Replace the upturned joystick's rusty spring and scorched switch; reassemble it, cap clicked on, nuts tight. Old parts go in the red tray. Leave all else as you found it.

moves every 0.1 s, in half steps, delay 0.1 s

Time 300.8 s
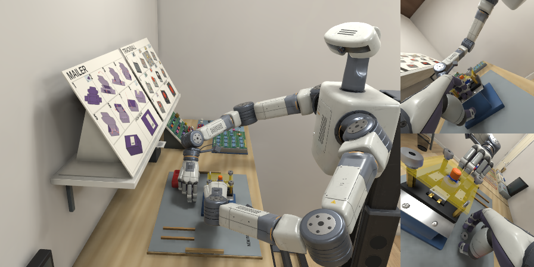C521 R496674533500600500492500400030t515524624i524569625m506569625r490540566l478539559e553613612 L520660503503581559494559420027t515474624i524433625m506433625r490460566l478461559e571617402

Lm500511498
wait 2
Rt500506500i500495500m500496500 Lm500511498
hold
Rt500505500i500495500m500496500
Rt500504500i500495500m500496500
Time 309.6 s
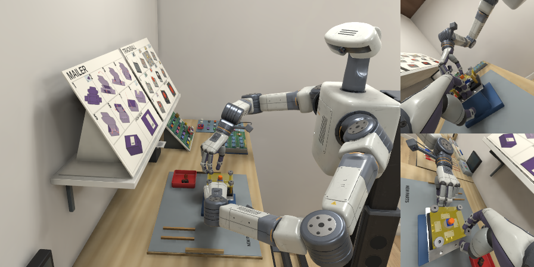C521 R515644537500600500426500433031t516527624i525571626m507575627r490540566l479539559e563606631 L520660503503580559495559420028t515474624i524432625m506430627r490460566l478461559e571617401

R456506498i497488498m500496499 Lm500514496
R463502466i498490498m500501500
R476502452i500498500m500502501e468494463
R496502458i501501500e479498474
R513502468e487502483 Lm499511497
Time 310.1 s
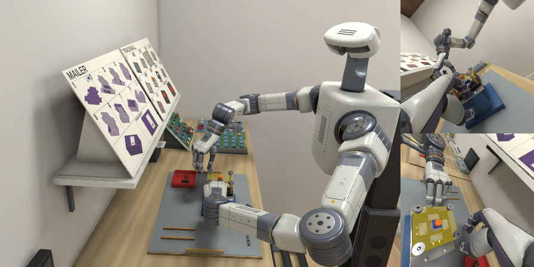C521 R507645536501600500425500434023t516527624i523565625m506566625r490540566l479539559e560606627 L520660503503581559495559420026t515474624i524432625m507433625r490460566l478461559e571617402

R520502466i500501500
R522502457t508504501 Lm499511498
R534502469t512507501
R544500495t513514499 Lm500509499
R538502528t504507499
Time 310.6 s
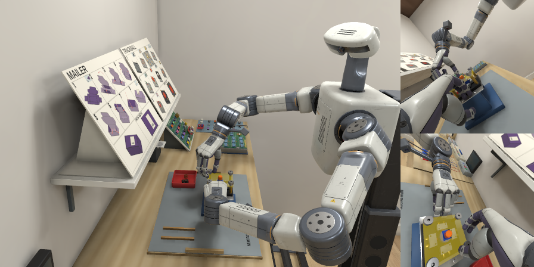C521 R513645528500600500425500433029t514523625i524567625m506566625r490540566l479539559e557607623 L520660504503581559494559419026t515474624i524432625m506433625r490460566l478461559e571617402

R521502542t499501500
R498502542t497498500
R478502536t497498500
R464504544
R463506552m498489497
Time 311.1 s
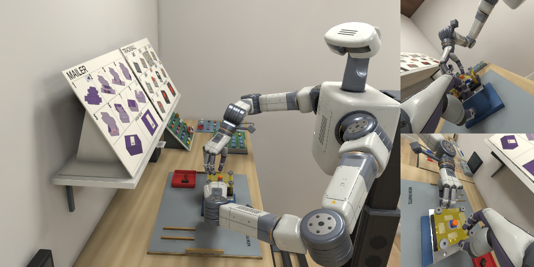C521 R517644535500600500426500433029t516527624i524567625m508576628r490540566l479539559e563606630 L520660503502581559495559420027t515474624i524432625m506431626r490460566l478461559e571617402

R463506532m499488496 Lm499514497
R457506500i497488498m500496498 Lm499514497
R465502465i499490498m500501500 Lm499513497
R476502452i500498500m500502501e468494463
R494502458i500501501m500502501e479498474 Lm500511498
